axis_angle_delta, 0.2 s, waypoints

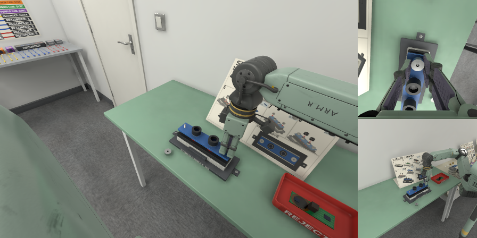R 562 124 97, 0 0 -100, -99 -13 0, 25. Base. Camera 222 54 476, 59 48 -64, 63 -77 0

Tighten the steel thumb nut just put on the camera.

position: 0.0 -0.1 0.0; rotation: -0.88 -0.47 0.11 0.4; gripper: 2.2
base: 0.0 0.0 0.0
